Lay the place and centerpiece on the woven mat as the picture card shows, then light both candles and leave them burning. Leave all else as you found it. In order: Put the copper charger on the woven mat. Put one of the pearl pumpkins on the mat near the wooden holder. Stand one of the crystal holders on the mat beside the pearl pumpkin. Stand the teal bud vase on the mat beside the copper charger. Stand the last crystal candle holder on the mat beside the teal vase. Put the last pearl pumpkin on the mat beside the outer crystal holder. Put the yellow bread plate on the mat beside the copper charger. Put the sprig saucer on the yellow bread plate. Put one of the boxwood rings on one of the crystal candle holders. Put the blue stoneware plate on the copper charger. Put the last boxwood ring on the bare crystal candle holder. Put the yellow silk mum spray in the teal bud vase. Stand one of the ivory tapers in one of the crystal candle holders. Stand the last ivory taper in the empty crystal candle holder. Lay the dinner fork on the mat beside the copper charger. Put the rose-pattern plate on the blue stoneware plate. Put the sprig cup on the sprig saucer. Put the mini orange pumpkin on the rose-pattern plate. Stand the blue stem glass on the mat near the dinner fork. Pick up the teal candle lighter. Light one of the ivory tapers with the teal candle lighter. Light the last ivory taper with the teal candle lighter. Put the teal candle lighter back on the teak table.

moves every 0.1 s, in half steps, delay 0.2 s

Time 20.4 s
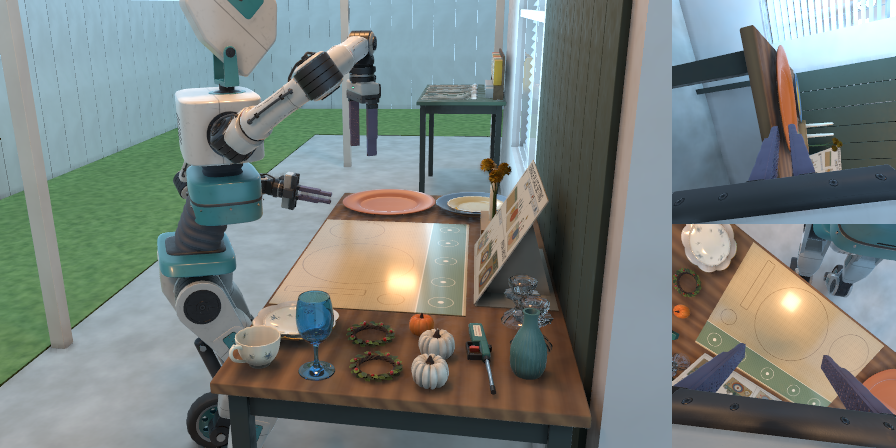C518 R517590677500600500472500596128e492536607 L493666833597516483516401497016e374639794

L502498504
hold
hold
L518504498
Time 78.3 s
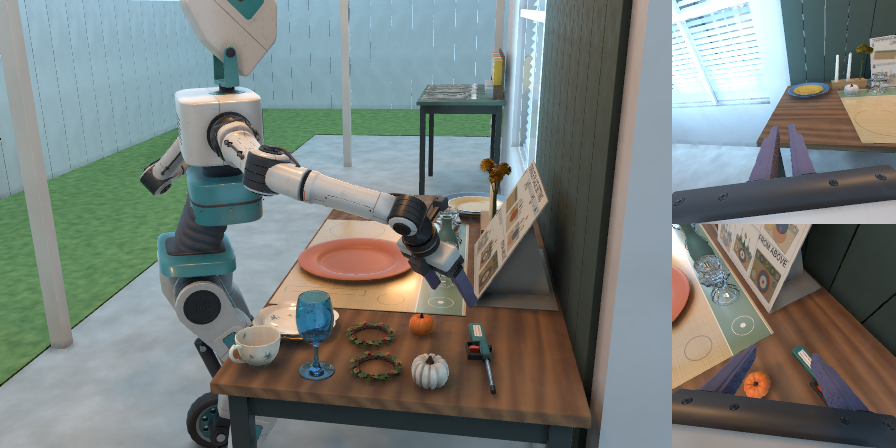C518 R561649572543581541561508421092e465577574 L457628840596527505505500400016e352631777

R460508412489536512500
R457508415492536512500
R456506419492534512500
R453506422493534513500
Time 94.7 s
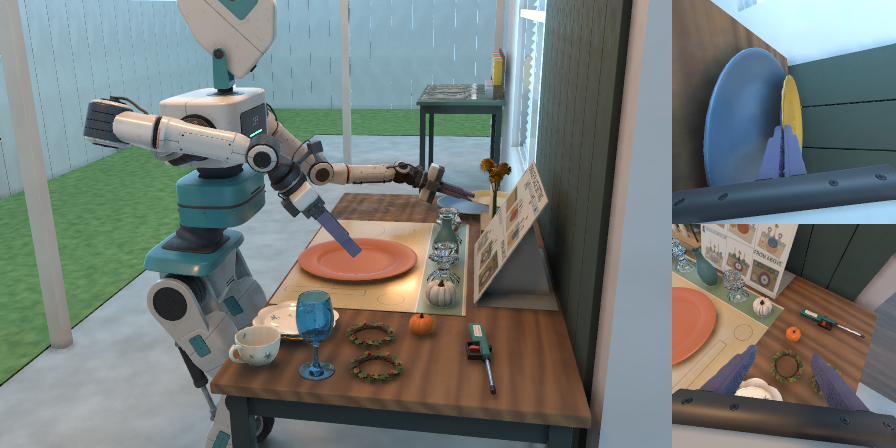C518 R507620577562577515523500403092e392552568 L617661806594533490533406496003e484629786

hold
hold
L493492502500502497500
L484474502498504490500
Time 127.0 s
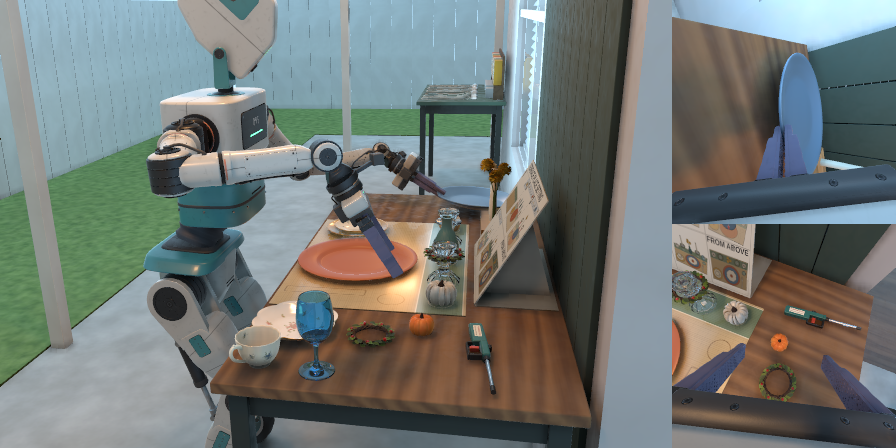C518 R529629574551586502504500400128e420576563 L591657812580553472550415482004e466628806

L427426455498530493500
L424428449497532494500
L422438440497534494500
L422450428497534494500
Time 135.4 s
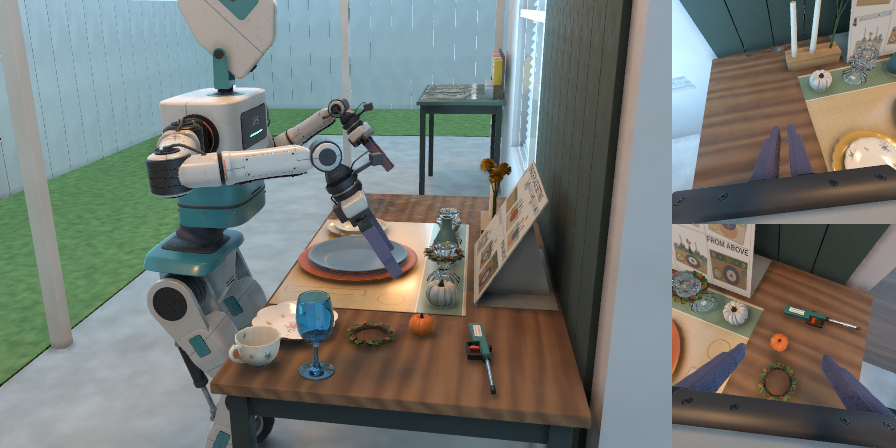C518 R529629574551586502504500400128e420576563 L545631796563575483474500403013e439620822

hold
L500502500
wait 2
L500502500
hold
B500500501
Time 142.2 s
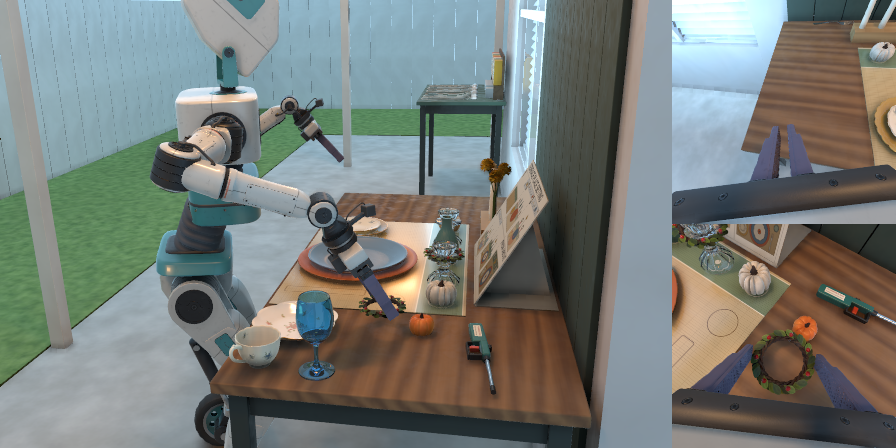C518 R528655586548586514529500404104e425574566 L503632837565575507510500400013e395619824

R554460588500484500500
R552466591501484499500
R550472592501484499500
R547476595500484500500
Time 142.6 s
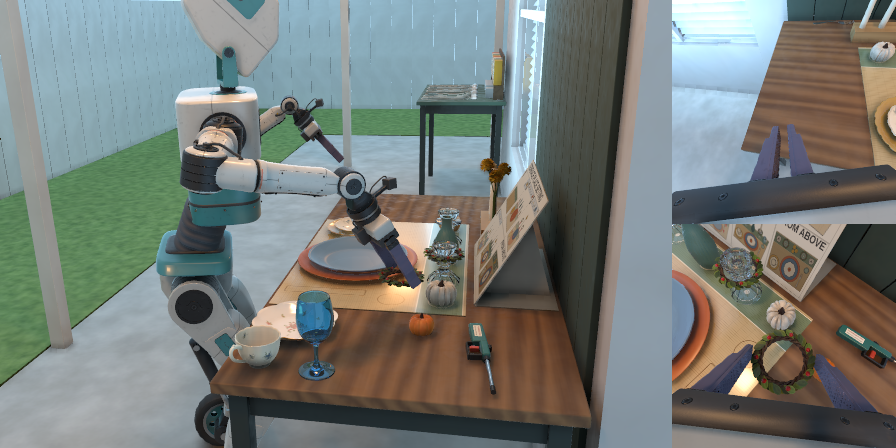C518 R540646605546587520540500408104e439575566 L503632837565575507510500400013e395620824

R546480597500484500500
R545480598501484499500
R545480598501486499500
R543482597500486500500
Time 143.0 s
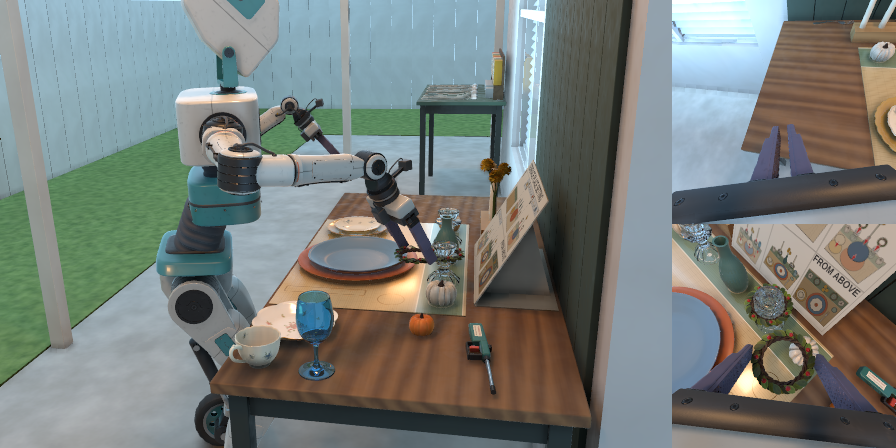C518 R550641627543586526551500414104e457577570 L503632837565575507510500400013e395620824

R545480598499484499500e583496540 Le499500501
R545480598500484497500e580492546
R543480597501486499500
R543482597500486500500
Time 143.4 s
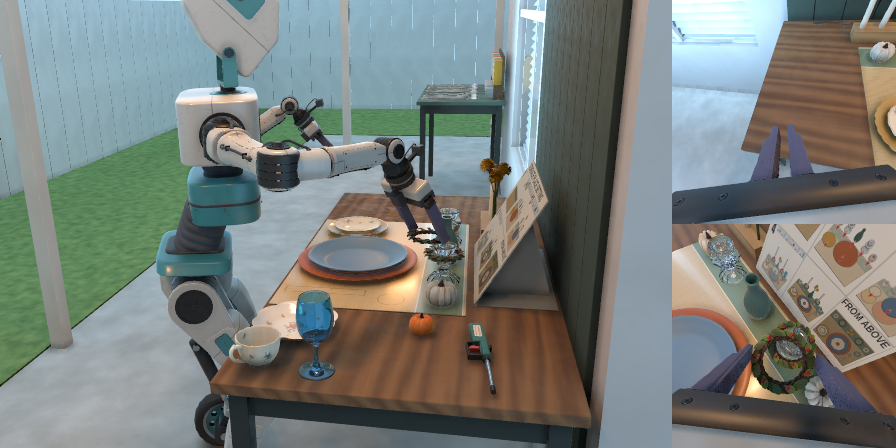C518 R560637648540586530561499421104e476577579 L503632837565575507510500400013e395619824

R543482597500484500500
R545482598501484499500
R542484598501484499500
R541488599501484499500
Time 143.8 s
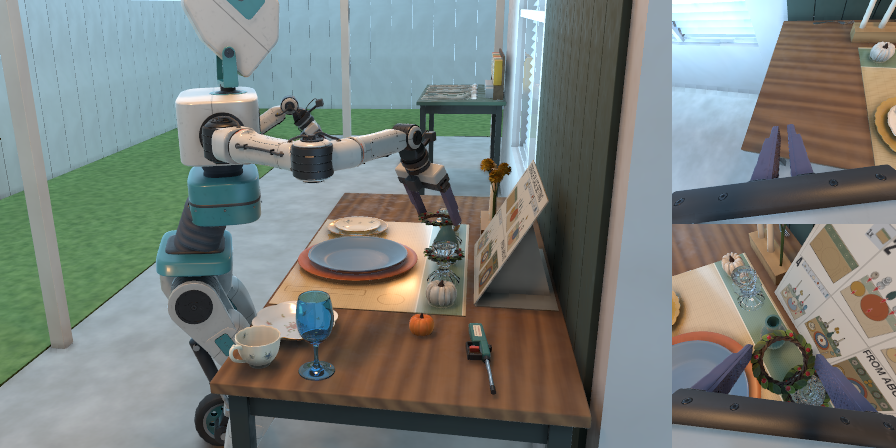C518 R569633670536587535570500428104e492577593 L503632837565575507510500400013e395619824

R536494601500484497500e553494584 Le500502500
R532502603500482497500
R529510603501480499500
R526518603500478500500
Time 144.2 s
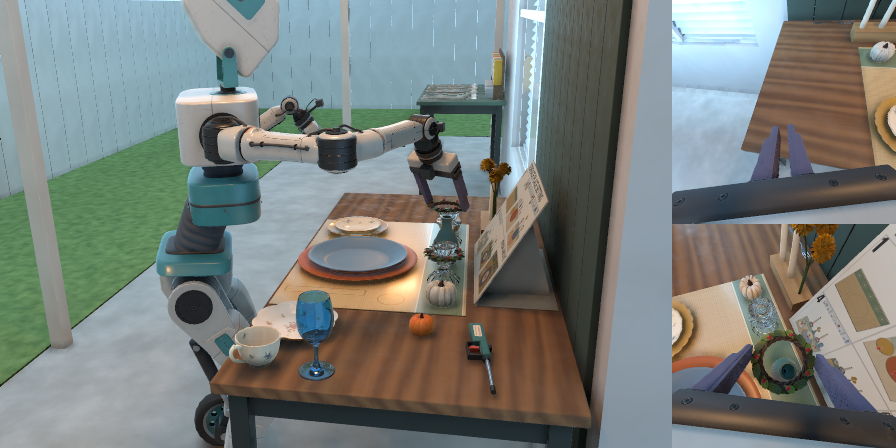C518 R577632692531586539578500438104e503576612 L503632837565575507510500400013e395620824

R522524599501478499500
R516526590501480499500
R510524568501486499500
R507516545499490499500
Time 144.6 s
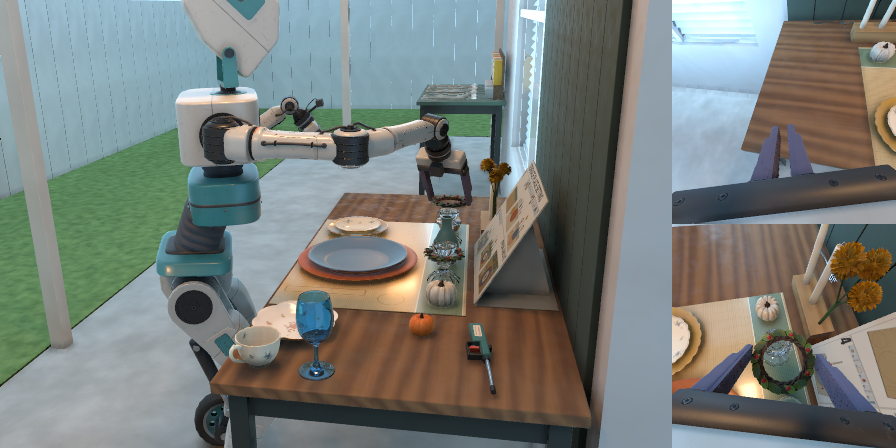C518 R581636712525586544587501450104e508579629 L503632837565575507510500400013e395619824

R503508520
R500502506
hold
hold
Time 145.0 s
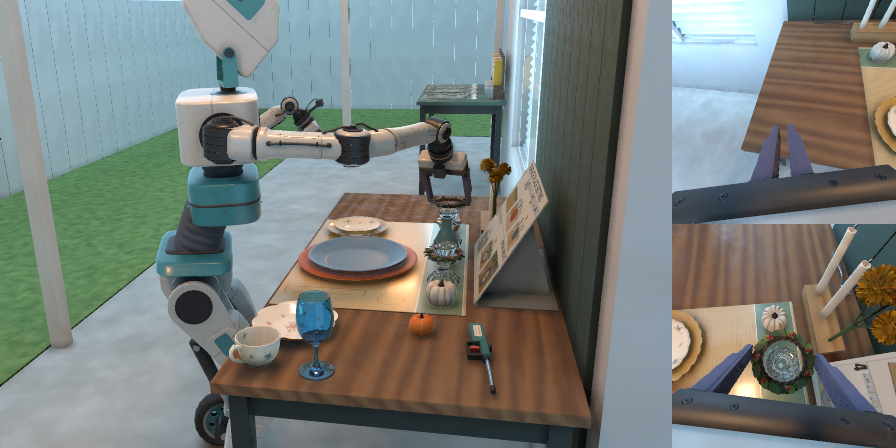C518 R582639720522587545590500456104e510581641 L503632837565575506510500400013e395619824

hold
hold
R501512499
R501526499
R499534499
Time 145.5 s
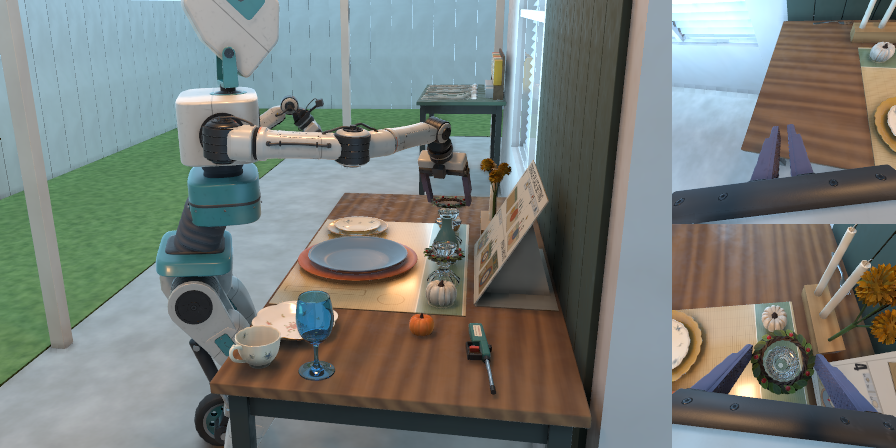C518 R582640720522587545590500456104e510581641 L503632837565575506510500400013e395620824

R499534499
R499536499
R500532500
R500524500
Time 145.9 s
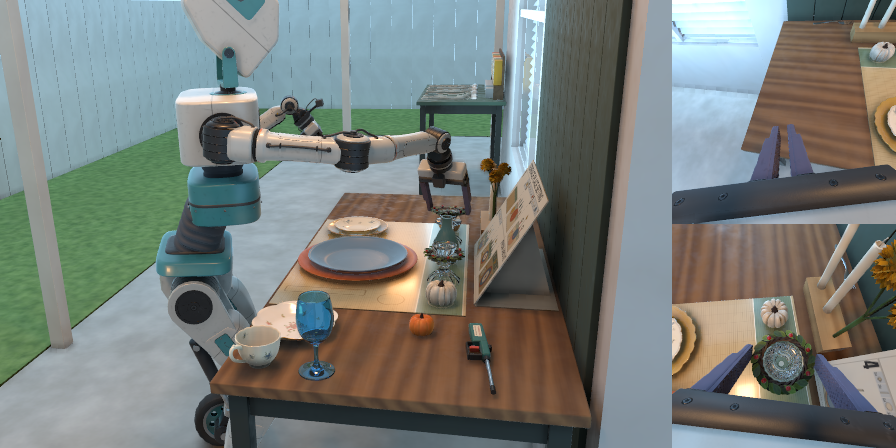C518 R582648720522587545590500456104e509585641 L503632837565575506510500400013e395620824

R501516499500500500524
R501508499
hold
hold
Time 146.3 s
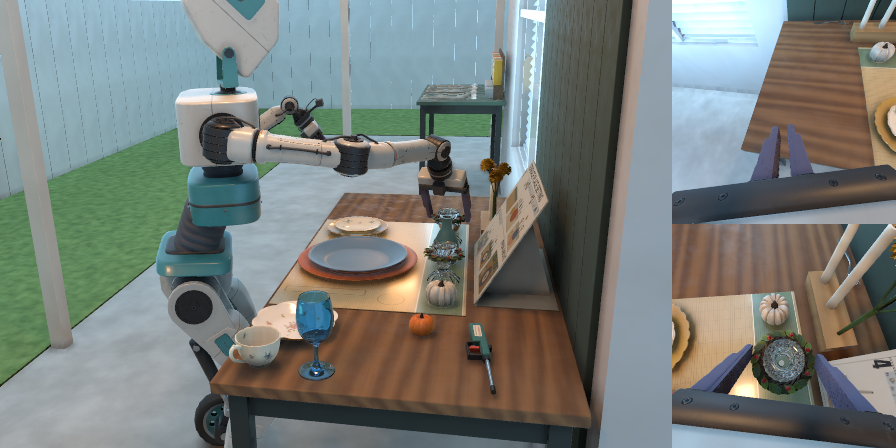C518 R582651720522587545590500456110e509587642 L503632837565575506510500400013e395620824

hold
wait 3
R494482492
R490464479
R492458465501498499500
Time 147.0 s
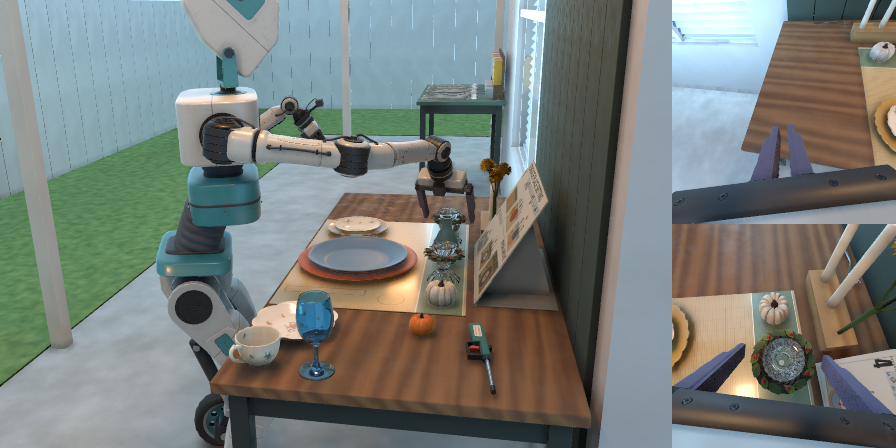C518 R582651719522587545590500456128e509586640 L503632837565575506510500400013e395620824

R496464452503496500500
R503474431503494500500
R505480411504492498500
R496482400503496497500
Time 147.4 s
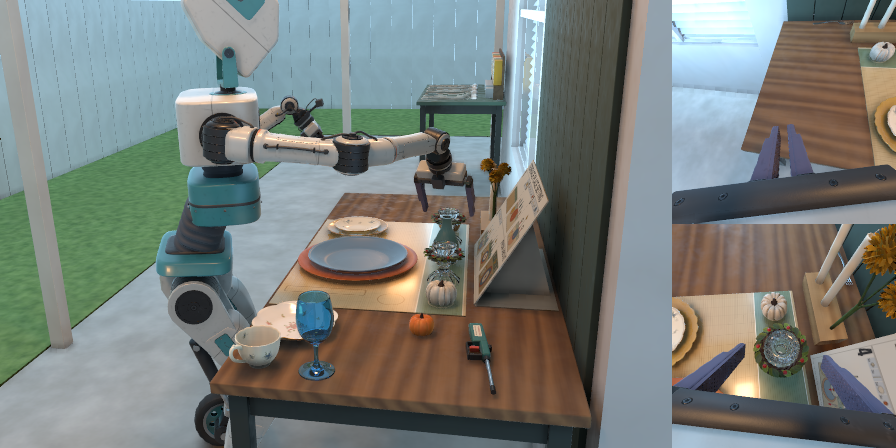C518 R581643710522586546590500457128e508583629 L503632837565575506510500400013e395620824

R483480399504500496500
R472480402504504496500
R467480402504508496500
R462478403503508494500
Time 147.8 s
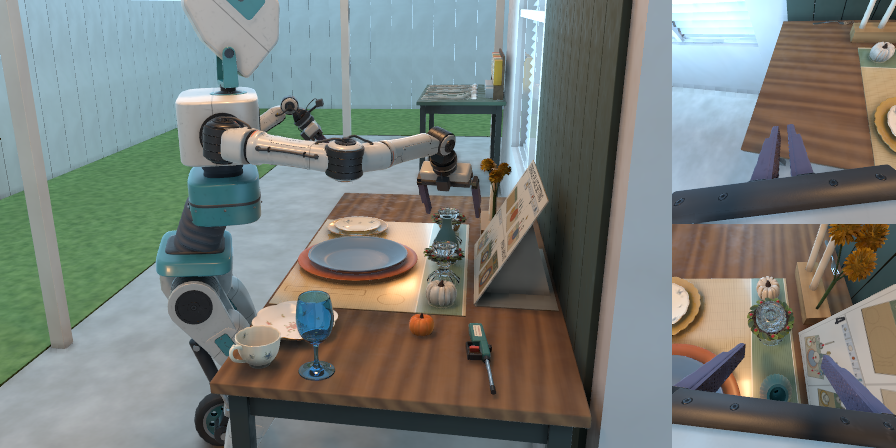C518 R579639689524584549591498459128e501583608 L503632837565575506510500400013e395620824

R460478403503510494500e433488411
R458478405504510496500e424488417
R457480406504510496500e422488425
R453480408504512496500
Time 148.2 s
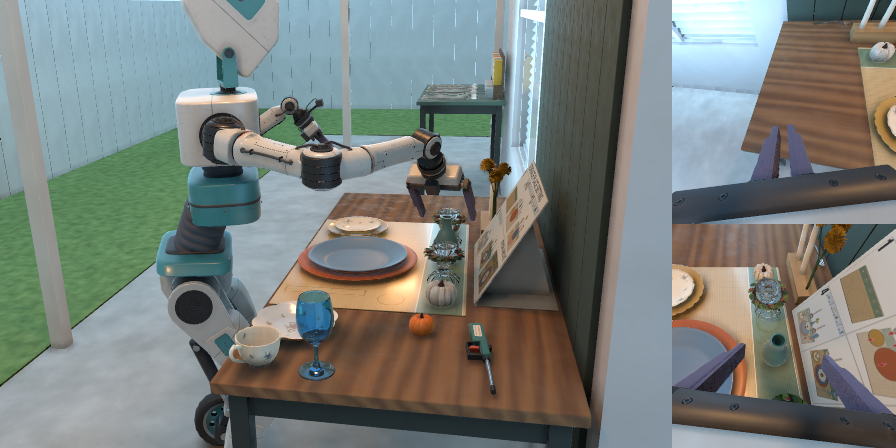C518 R571634667532581549588494452128e486581588 L503632837565575506510500400013e395619824

R448478409504516498500
R441478414504520501500
R436480419504522501500
R432482429504526504500
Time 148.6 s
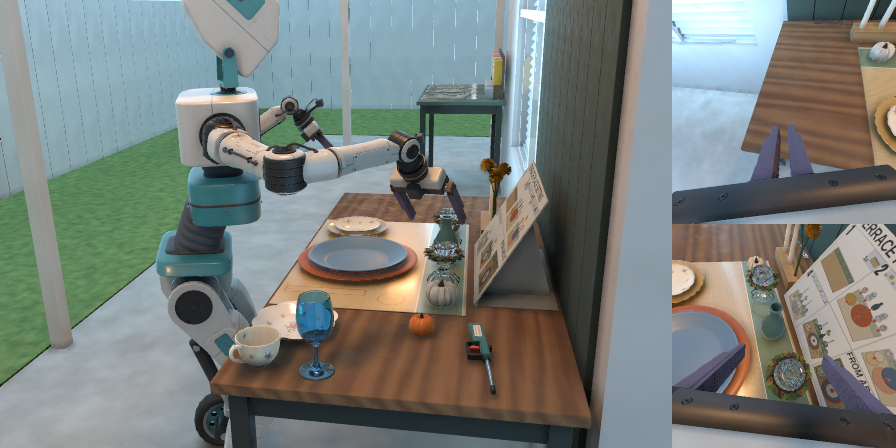C518 R560629647540578548581494442128e467579574 L503632837565575506510500400013e395620824

R432484441504526507500
R445490459503522508500
R463494475503514506500
R483498489502506504500
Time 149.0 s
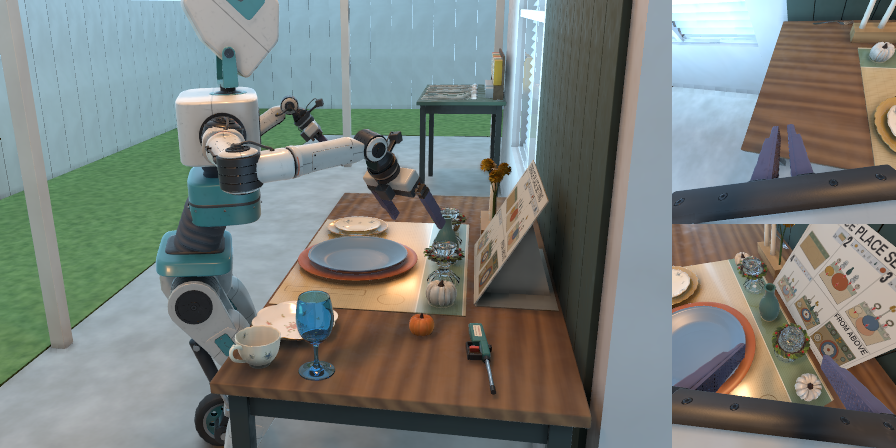C518 R546625632546578542569498428128e447576567 L503632837565575506510500400013e395620824

hold
hold
R500500500500500500500
R500500500
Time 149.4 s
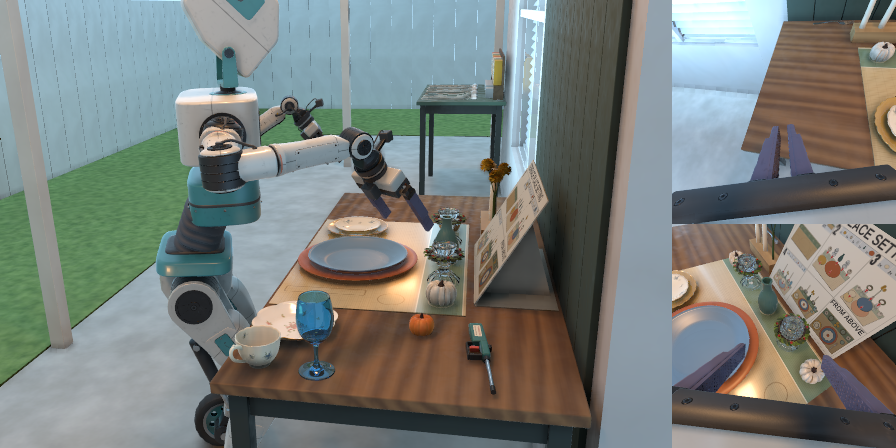C518 R542624630546579541566500425128e445575567 L503632837565575506510500400013e395620824

B500500499
B500500492
B500500480
L501500499 B500500465
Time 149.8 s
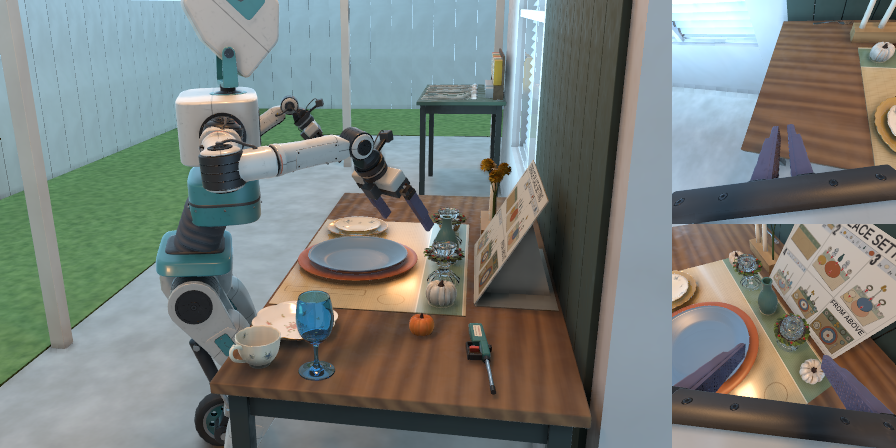C518 R542624629547579540565500424128e444575567 L504632837565575506509500400013e396620824

R500500497 B500500452
R498500496 L501500499 B501500442
L501500499 B501500435
B500500430
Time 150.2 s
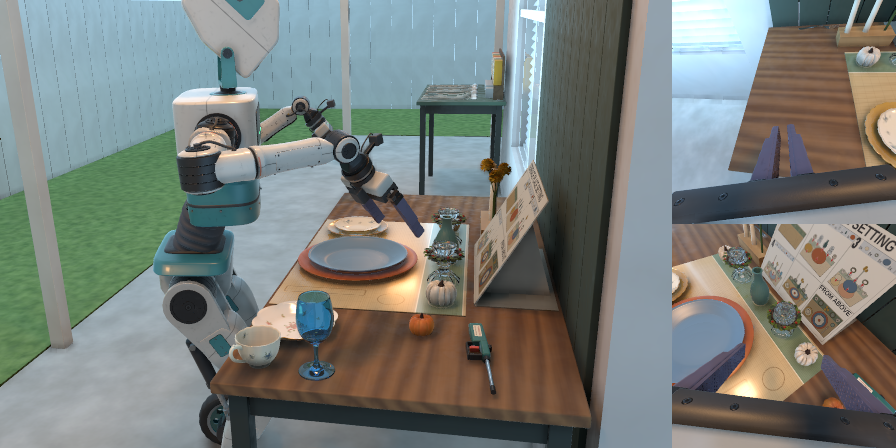C518 R533624614551579535556500417128e425575563 L519632825566575498498500400013e413619825

B500500428
L499498499 B501500429
B501500434
B500500442
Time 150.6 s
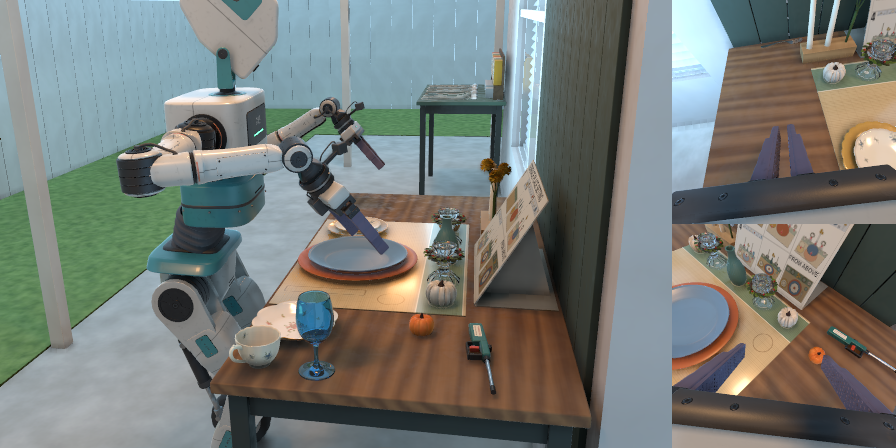C518 R511624590557579523537500407128e395575563 L543632799564575485477500403013e441619822

B500500452
L499500501 B500500464
R501500501 L500500503 B500500478
hold
